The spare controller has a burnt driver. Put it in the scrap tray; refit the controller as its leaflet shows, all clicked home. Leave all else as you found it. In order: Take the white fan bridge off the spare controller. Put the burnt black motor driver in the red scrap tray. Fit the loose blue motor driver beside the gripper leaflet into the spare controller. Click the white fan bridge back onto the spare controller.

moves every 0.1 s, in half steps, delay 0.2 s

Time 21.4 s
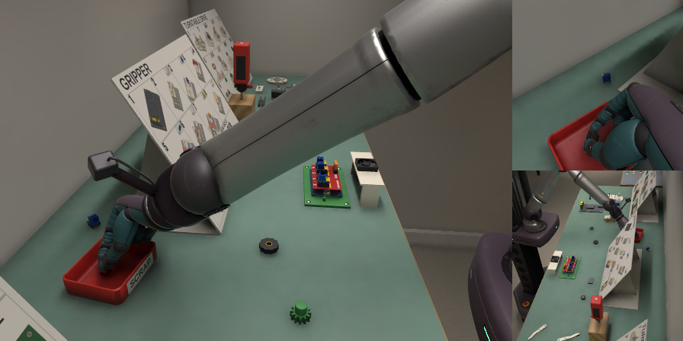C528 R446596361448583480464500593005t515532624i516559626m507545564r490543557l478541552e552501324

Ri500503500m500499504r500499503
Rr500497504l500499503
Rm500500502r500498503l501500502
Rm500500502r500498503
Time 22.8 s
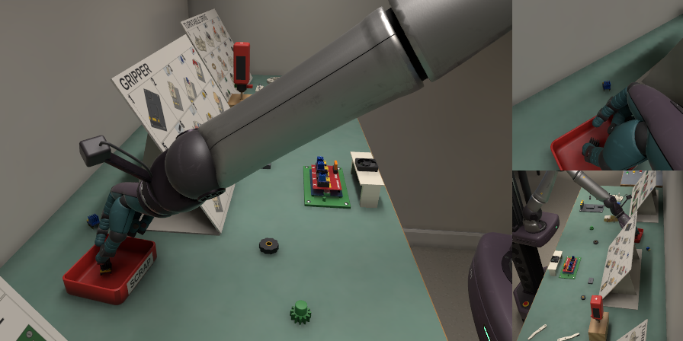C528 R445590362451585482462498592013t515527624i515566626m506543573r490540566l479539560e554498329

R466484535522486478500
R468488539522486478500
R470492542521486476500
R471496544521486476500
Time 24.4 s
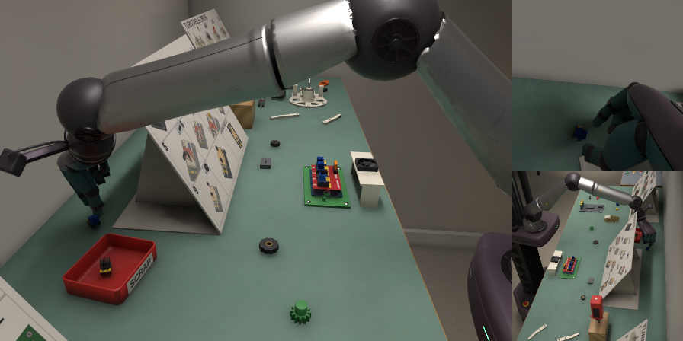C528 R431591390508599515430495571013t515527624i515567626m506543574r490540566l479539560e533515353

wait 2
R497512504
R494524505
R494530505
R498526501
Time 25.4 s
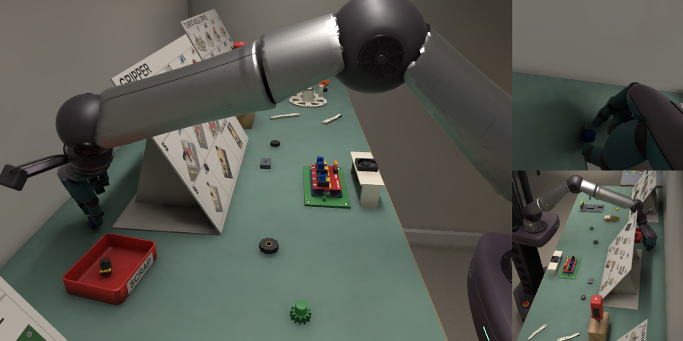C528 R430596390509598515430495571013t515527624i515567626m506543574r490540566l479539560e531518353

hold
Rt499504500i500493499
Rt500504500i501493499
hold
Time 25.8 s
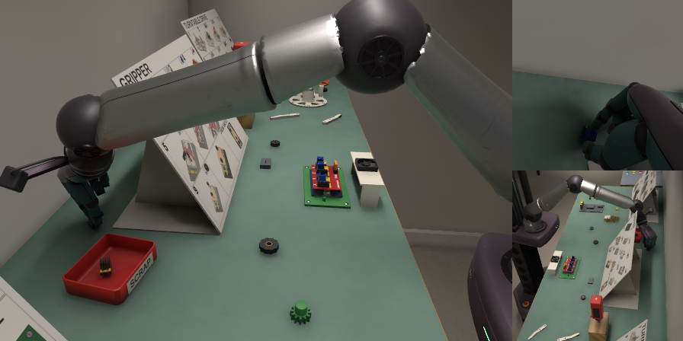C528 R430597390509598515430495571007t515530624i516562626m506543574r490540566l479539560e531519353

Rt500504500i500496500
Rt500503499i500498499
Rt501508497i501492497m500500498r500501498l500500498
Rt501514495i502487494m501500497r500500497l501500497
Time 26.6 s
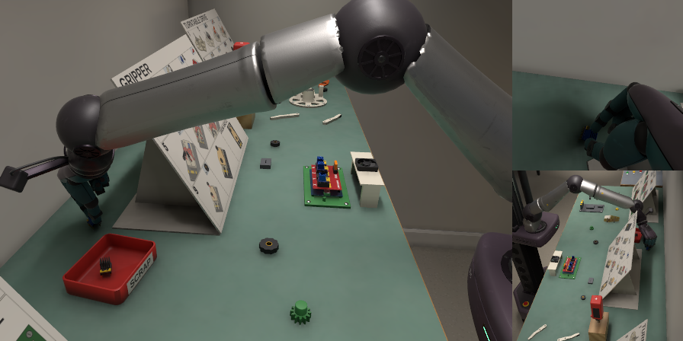C528 R430597390509598515430495571001t515533624i516556624m507543571r490540563l479539557e531519353

R503484501m500500497r500500497l500500498
R503476501
R503464501m500500497r500501497l500501498
R503458501e505490511
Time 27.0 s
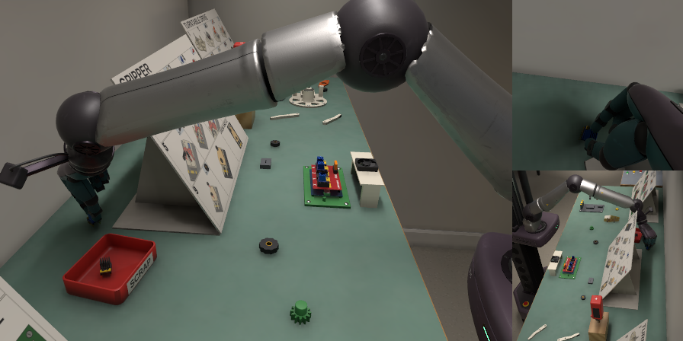C528 R430595390509598515429495571001t515534624i516556625m507543568r490540560l479540554e531518353

R501468502m500500497r500501498l500501498
R501482502
hold
Rt502514495m500501498r499501499l500501499
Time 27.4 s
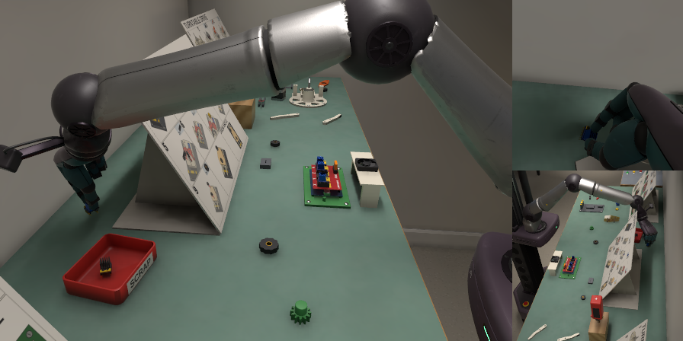C528 R430589390509598515430495571001t515534624i516556625m507544565r490541557l478541552e532516354

hold
hold
hold
R514482484498510501500
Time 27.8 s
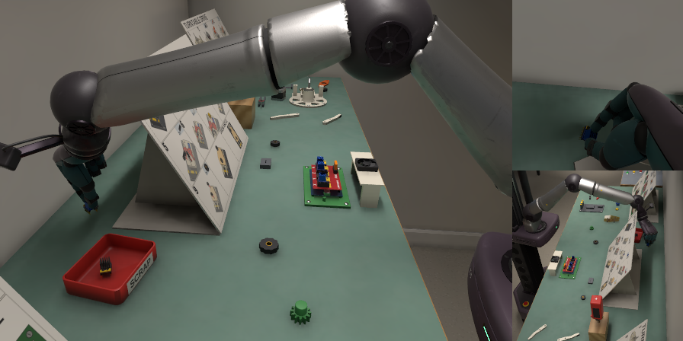C528 R430589390509598515430495571002t515534624i516557625m507545563r490542556l478542551e532516354

R527466464498522501500
R542456445496532502500
R552458434495540503500
R559462434493544504500
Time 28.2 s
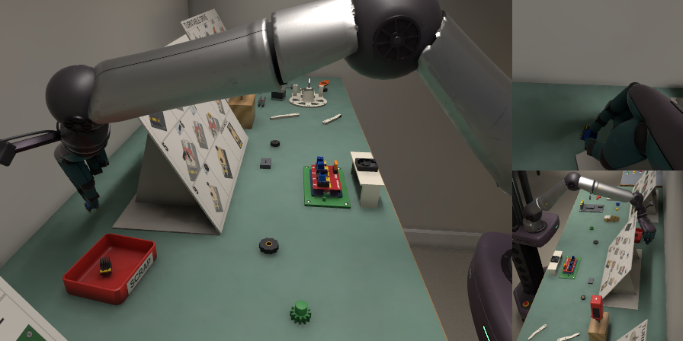C528 R432586387509599514435496576002t515534624i516557625m507545563r490542556l478542551e533515352

R564466436493546504500
R567468446495546503500
R570470453495548503500
R573474468495548503500
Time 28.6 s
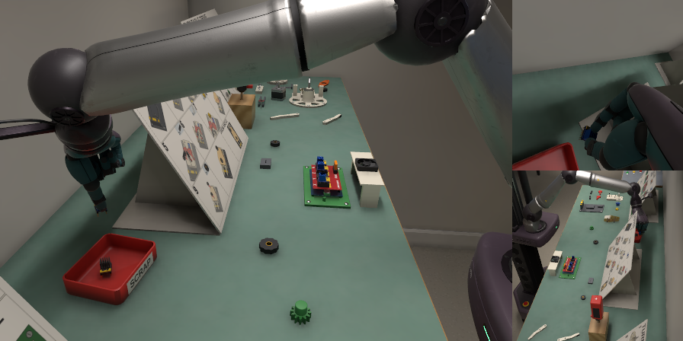C528 R442580375510599507457498590002t515534624i516557625m507545563r490542556l478542551e538509345

R576476477495548503500
R577480488496548500500
R579480496496548500500
R579482505496548500500
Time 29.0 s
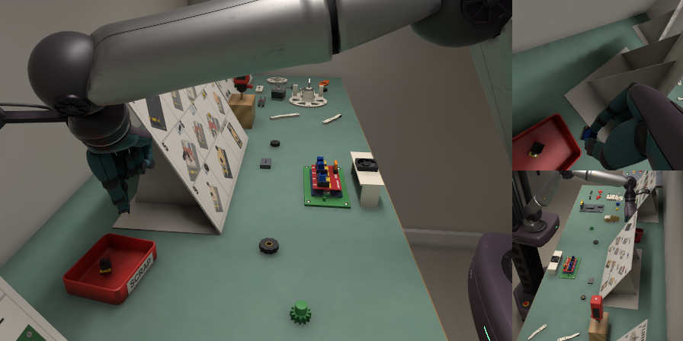C528 R454575369509600502484500599002t515534624i516557625m507545563r490542556l478542551e543504340

R580484516495546498500
R579488523495546498500
R579490527495548498500
R578492535497548499500
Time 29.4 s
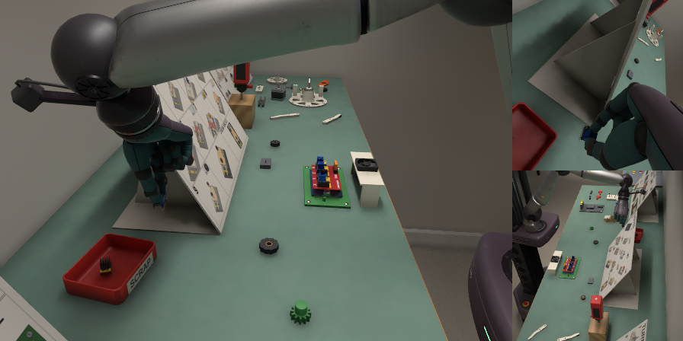C528 R468573370508600497512502599002t515534624i516557625m507545563r490542556l478542551e549500339

R577492542497548499500
R577494546496546497500
R577496551496546497500
R574500552498546496500
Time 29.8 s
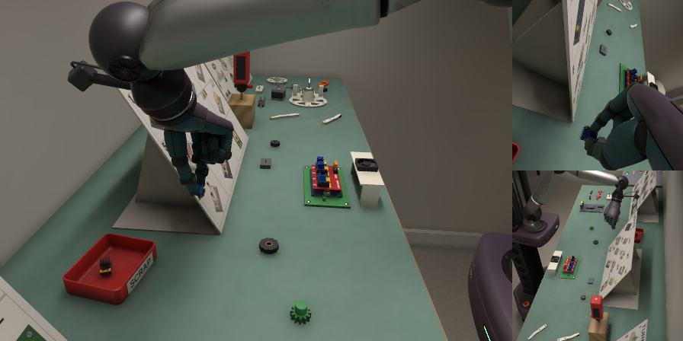C528 R481571375507600493540504592002t515534624i516557625m507545563r490542556l478542551e553496341

R574500557499548498500
R573504560499548498500
R574504561497548499500e511492530
R572506562496546497500
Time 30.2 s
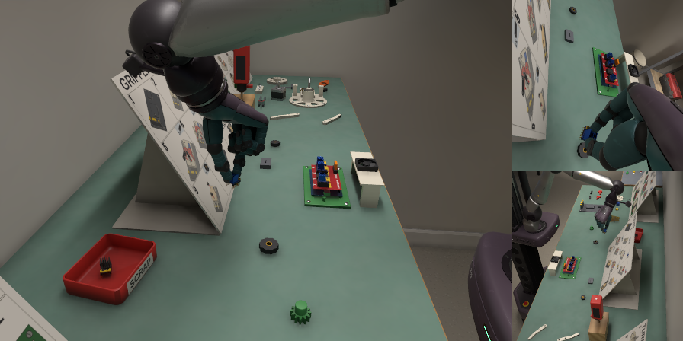C528 R493571384505599490564505577002t515534624i516557625m507545563r490542556l478542551e556494344

R571508565498546496500
R569510566498546496500
R569512566498546496500
R566514565498548496500
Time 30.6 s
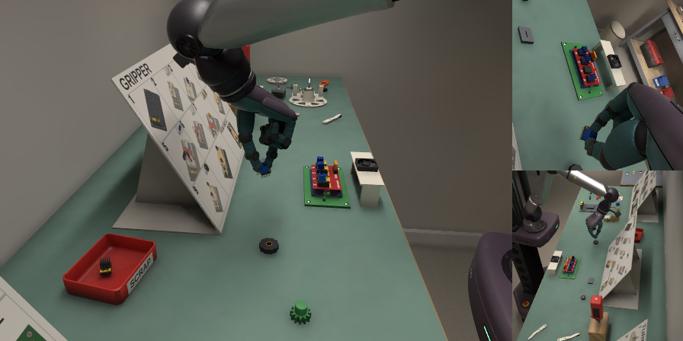C528 R505573395503599487583505556002t515534624i516557625m507545563r490542556l478542551e558492348

R566514565498548496500
R567516567498546496500
R567518567498546496500
R566520568497546495500
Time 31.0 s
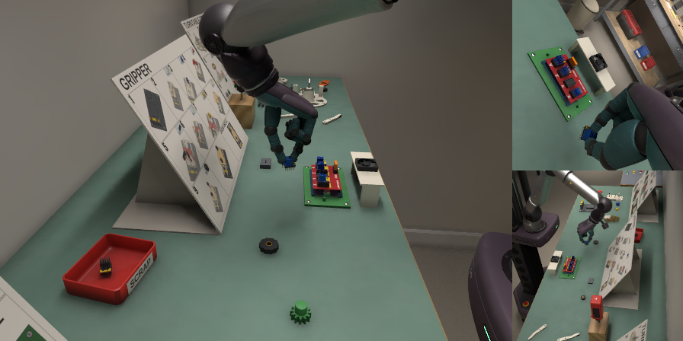C528 R516575406501599485595503530002t515534624i516557625m507545563r490542556l478542551e558493353

R565520566497546495500
R564522564497546495500
R559524560500542496500
R544530543501532497500
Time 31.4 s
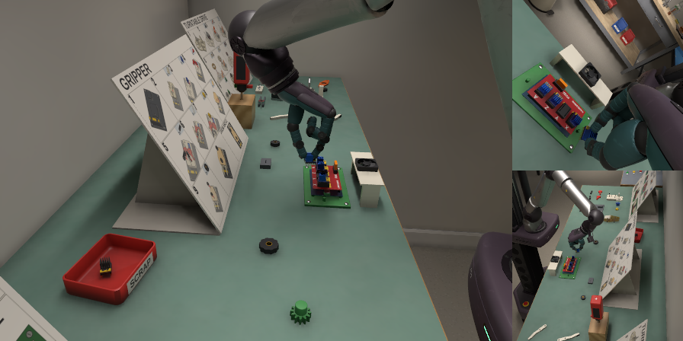C528 R527579418500599484600501503002t515534624i516557625m507545563r490542556l478542551e555495360

R526536525
R511536508500508500500
R505530502
hold
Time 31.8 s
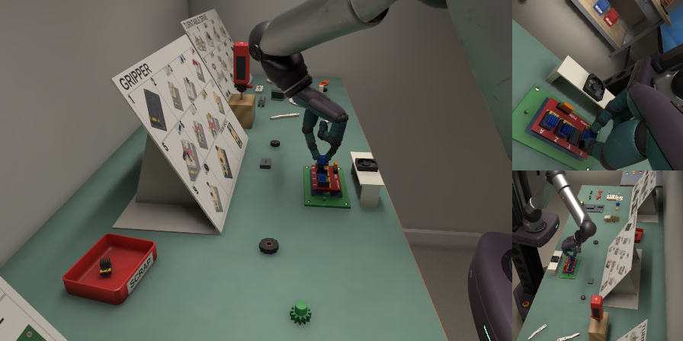C528 R534584425499599484599499485002t515534624i516557625m507545563r490542556l478542551e552499367

hold
R502502499
hold
hold
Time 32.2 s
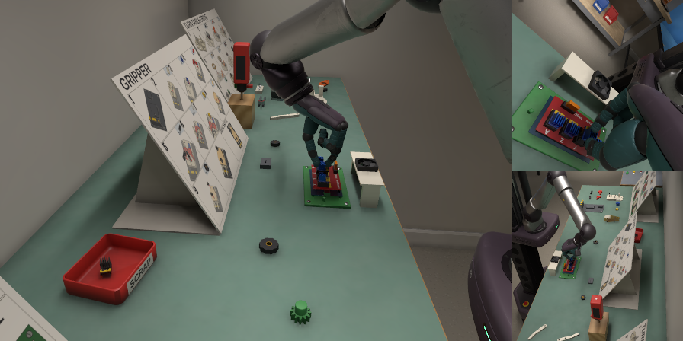C528 R534587425498599484599499484002t515534624i516557625m507545563r490542556l478542551e551500368

R500500500500498500500
R499500498499498498500
R499504498500496496500
R499508498
R501510497
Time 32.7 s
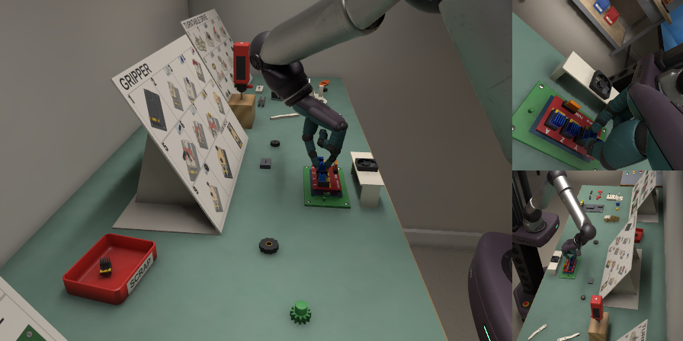C528 R534588425499599484599499485002t515534624i516557625m507545563r490542556l478542551e550500368

R502510499
hold
hold
hold
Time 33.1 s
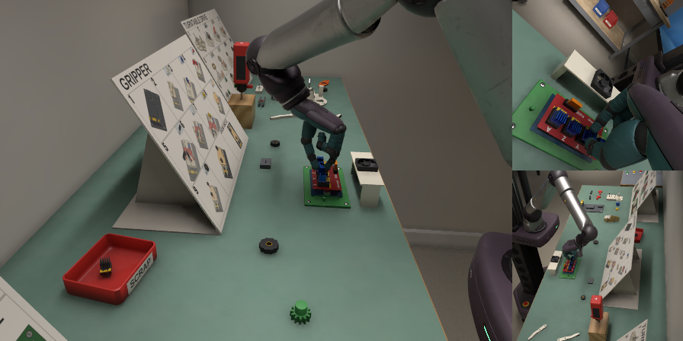C528 R534589425501599484599497486002t515534623i516557625m507545563r490542556l478542551e549501368

hold
R502502499
R502506499
R502508499
R500508500
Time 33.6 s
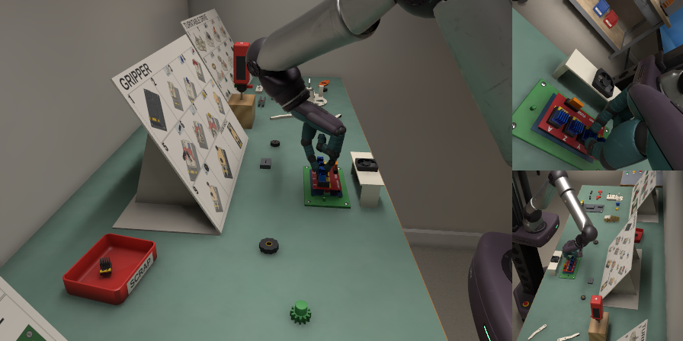C528 R534590425501599484599497486002t515534623i516557625m507545563r490542556l478542551e549501368

hold
R500506500
R500502500
R502498499
hold
Rt502513496r500501499
hold
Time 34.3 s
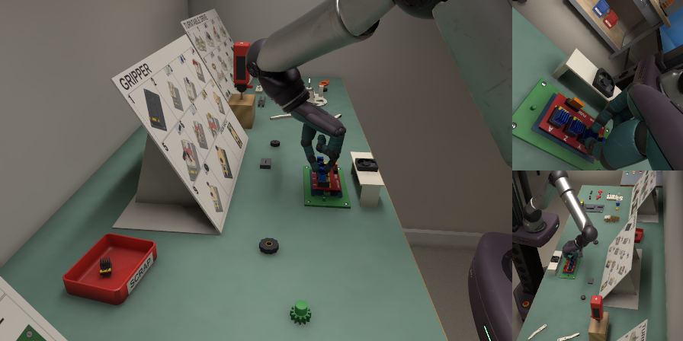C528 R534590425501599484599497486002t515534623i516557625m507545563r490542556l478542551e549502368

hold
R500498500
R500496500
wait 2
Rt501506498i501492497
Rt500499500i500499500
Rt500498500i500502500
Rt500496500i500504500
Rt500496500
Rt500498500
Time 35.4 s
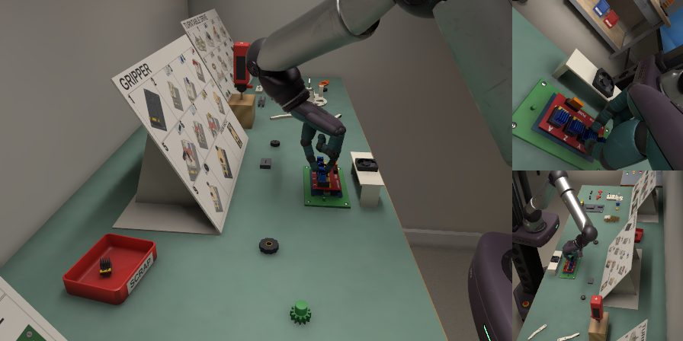C528 R534590425501599484599497486004t515533624i516559625m507545563r490543556l478542551e549501368

Rt500499500i499503500m500499503r500499502l500499502
Rt500499500i499503500m500499504r500499503
R504492498502500499500t500488501i499513500m500499508r500498507l501498506
R504478498506500499500t500483501i500517500m500501505r500500505l501499503
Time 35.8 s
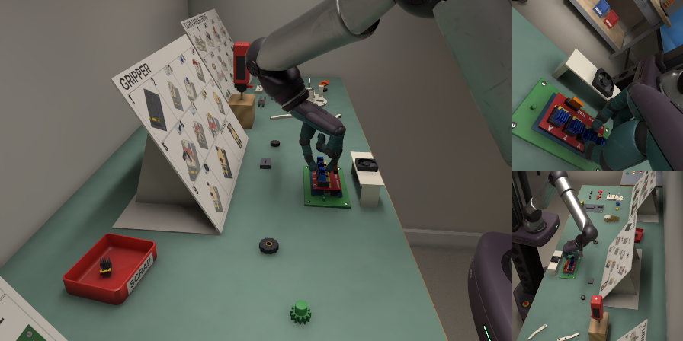C528 R534590425501599484599497486008t515530624i516562625m507544563r490542556l478542551e549501368

R507472496517498498500m500500503r500499503l501499505
R512474494530498496500m499500504r500500502l501499503
R522480491539496494500r500500502e529468447
R530482489546496493500m500500504r500500502l500500502
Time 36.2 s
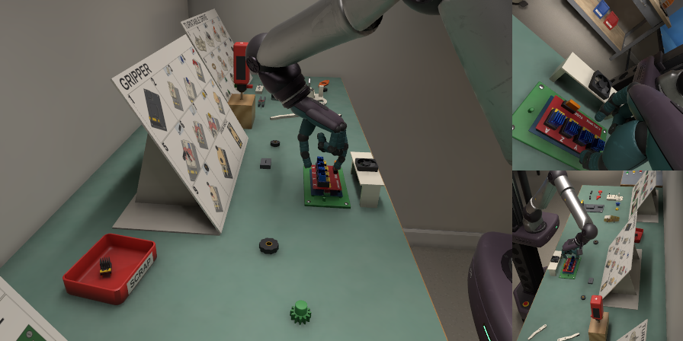C528 R534587425501599487599497487031t515516625i515578625m507544570r490541562l479540556e550500366

R539482489546494493500r500500502l500500501
R546482490545494491500r500500502l500500501
R551486490543494492500
R552490487541494493500
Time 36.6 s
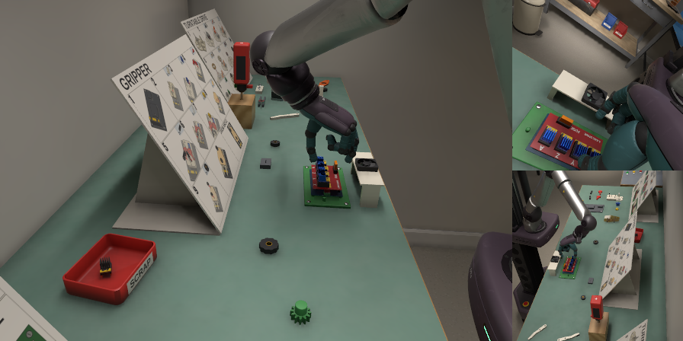C528 R539584424505599512599496488034t515513625i515580625m506543574r490541564l479539559e556494356

R550494484538494496500
R548496480537494497500
R543496478536496500500
R537498479534498501500e523494448
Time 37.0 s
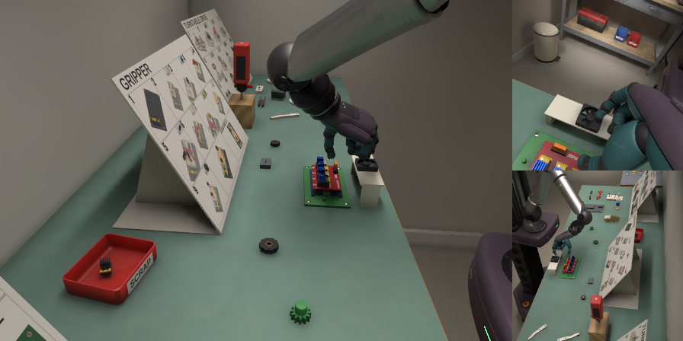C528 R547582423508593537599495491034t515513625i515581625m506543574r490541566l479539560e563489348

R531500482529498503500e500508424
R526500485522498504500e484520414
R520498490518500504500e485520427
R512496496511500504500e492514457
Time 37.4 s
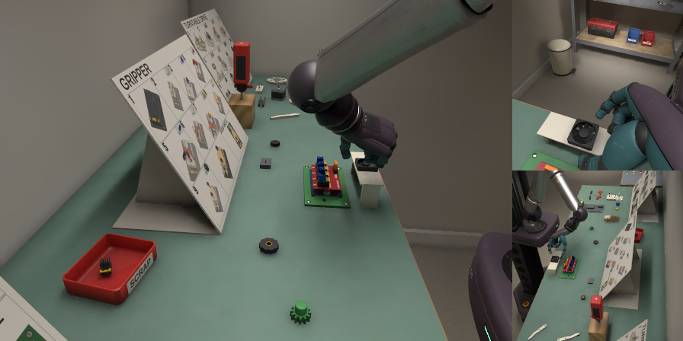C528 R554581421506583555600497492034t515513625i515581625m506544574r490541566l479539560e568488339

hold
hold
hold
R504512516497500499500e474514497
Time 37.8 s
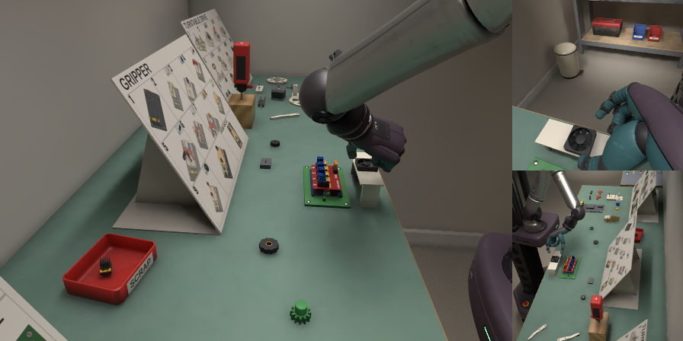C528 R556581420504579561600500493034t515513625i515581625m506544574r490541566l479539560e566490330

R506524530496500500500e450526498
R505530533e441534498
R504530525e449530497
R504524512e462526492
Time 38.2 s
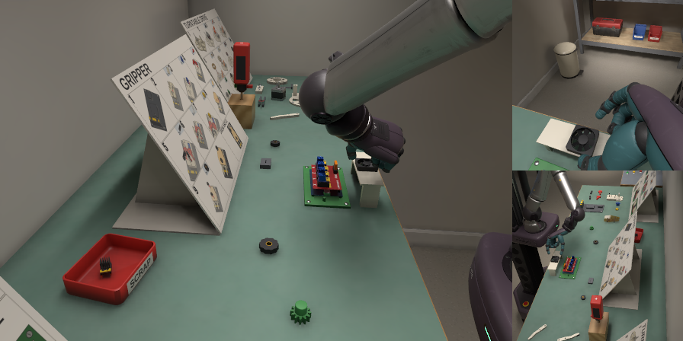C528 R556583422505579561600500493034t515513625i515581625m506544574r490541566l479539560e563492329

R503518505e472522489
R503510501
hold
hold
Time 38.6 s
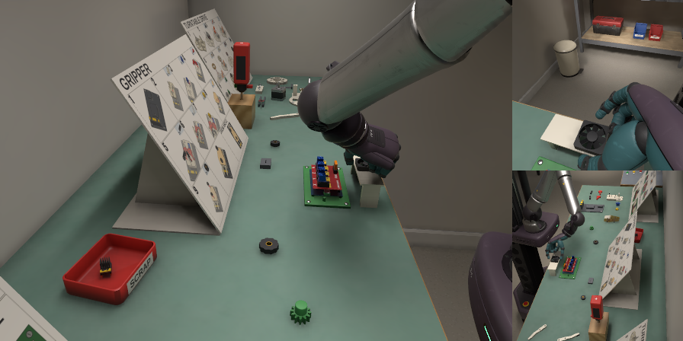C528 R556587425505580560600500493034t515513625i515581625m506544574r490541566l479539560e555497328

R503500501t500505500i500495500
hold
hold
Rt500504500i500496500
